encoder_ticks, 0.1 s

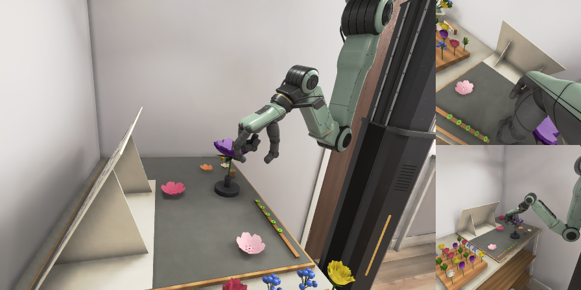R joints -43 -6 137 -10 -96 17, 384 262 174, -2 3 -100, 92 38 -1, 36, tips 21 17 140, 21 93 138, 8 52 89, -13 49 80. Torso joints 754. Base. Camera 437 836 391, 9 -95 -31, -99 -13 9
1559,1979,3605,1930,961,2242,36,21,17,140,21,93,138,8,52,89,-13,49,80,754,0,0,2048

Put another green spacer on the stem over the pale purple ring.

1456,1953,3557,1867,1016,2334,28,22,23,130,22,84,130,8,52,89,-13,49,79,754,0,0,2048
